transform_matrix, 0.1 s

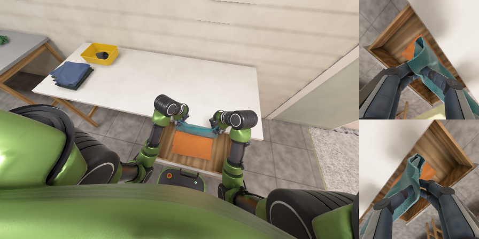R 412 -121 958, 0 0 -100, -69 -72 0, 4, tips 0 -16 145, 12 5 147, -12 4 147. L 411 83 958, 0 0 -100, 70 -71 0, 0, tips 0 12 144, 12 -3 146, -12 0 145. Base. Camera 96 15 1583, 47 11 -88, 22 -97 0
right matrix: 0.721 -0.692 -0.005 0.412 -0.692 -0.721 -0.002 -0.121 -0.002 0.005 -1.000 0.958; gripper: 0.004; thumb: 0.000 -0.016 0.145; index: 0.012 0.005 0.147; middle: -0.012 0.004 0.147
left matrix: 0.710 0.704 0.000 0.411 0.704 -0.710 -0.003 0.083 -0.002 0.002 -1.000 0.958; gripper: 0.000; thumb: 0.000 0.012 0.144; index: 0.012 -0.003 0.146; middle: -0.012 0.000 0.145
base: 0.000 0.000 0.000

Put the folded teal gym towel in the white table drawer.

right matrix: 0.729 -0.685 -0.001 0.405 -0.685 -0.729 -0.002 -0.118 0.001 0.003 -1.000 0.924; gripper: 0.000; thumb: 0.000 0.000 0.137; index: 0.012 -0.009 0.140; middle: -0.012 -0.010 0.140
left matrix: 0.710 0.704 0.002 0.404 0.704 -0.710 0.003 0.087 0.004 -0.001 -1.000 0.924; thumb: 0.000 0.000 0.138; index: 0.012 0.009 0.140; middle: -0.012 0.010 0.140
